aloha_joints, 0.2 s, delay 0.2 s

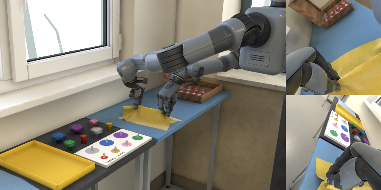R joints 47 8 -75 92 43 -54 4, 384 241 56, 0 1 -100, 10 100 1, 0, tips 15 38 124, 23 46 123, 6 48 125, -14 43 56. L joints 31 68 -46 98 98 -50 -50, 543 265 58, 2 1 -100, -35 94 0, 0, tips 15 -35 125, 23 -47 124, 6 -45 123, -14 -43 56. Torso joints 658. Base. Camera -543 1459 618, 63 -71 -30, -74 -67 3
[0.535, 1.184, -0.805, 1.712, 1.712, -0.870, -0.876, 0.00, 0.015, -0.035, 0.125, 0.023, -0.047, 0.124, 0.006, -0.045, 0.123, -0.014, -0.043, 0.056, 0.816, 0.139, -1.308, 1.614, 0.754, -0.949, 0.077, 0.00, 0.015, 0.038, 0.124, 0.023, 0.046, 0.123, 0.006, 0.048, 0.125, -0.014, 0.043, 0.056, 0.658, 0.000, 0.000, 0.000]

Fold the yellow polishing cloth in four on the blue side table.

[0.527, 1.211, -0.796, 1.754, 1.694, -0.849, -0.845, 0.00, 0.023, -0.080, 0.100, 0.022, -0.026, 0.113, 0.006, -0.028, 0.112, -0.013, -0.043, 0.056, 0.815, 0.148, -1.305, 1.648, 0.720, -0.964, 0.105, 0.00, 0.023, 0.079, 0.101, 0.022, 0.027, 0.114, 0.006, 0.029, 0.112, -0.013, 0.042, 0.057, 0.658, 0.000, 0.000, 0.000]
